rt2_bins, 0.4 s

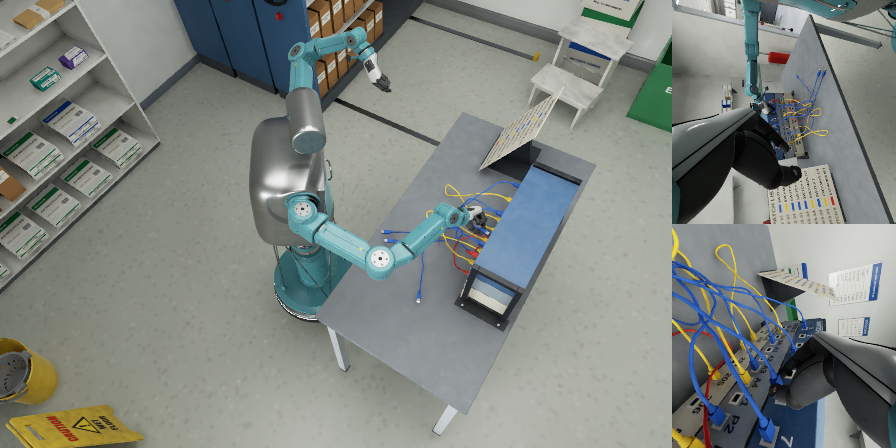R 694 -241 1019, 49 -33 -81, 60 80 3, 3, tips 16 34 124, 16 59 126, 7 45 62. L 412 348 1192, 64 1 -76, -1 100 0, 15, tips 15 -26 124, 15 -68 125, 6 -44 74. Base. Camera 260 -1094 2526, -5 52 -85, 100 -4 -9

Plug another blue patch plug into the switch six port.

0 134 123 128 130 127 128 255 128 128 128 128 128 128 128 128 128 128 128 128 128 128 128 215 128 128 128 128 128 128 128 128 128 128 128 128
